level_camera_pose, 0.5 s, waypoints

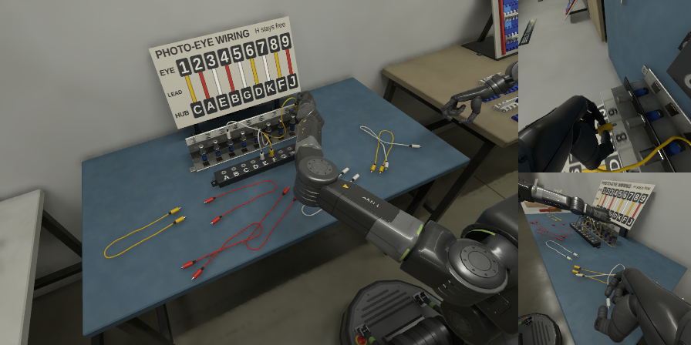R 640 624 763, -25 88 -40, -85 0 52, 9, tips 17 30 107, 18 64 107, 7 44 74, -10 40 66, -21 39 60. L 101 636 925, -59 41 69, -73 8 -68, 2, tips 18 -34 106, 18 -57 108, 7 -45 63, -10 -43 56, -22 -42 51. Base. Camera 785, -4 74 67, 100 6 0
R660656441475588460415500552009t500500500i500500500m500500500r500500500l500500500 L525659481441541569427508432002t500500500i500500500m500500500r500500500l500500500 B500500500

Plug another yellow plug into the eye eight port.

Rt500499500l499500500 L523661483441540570426508433000t501492496i502509495m500500499
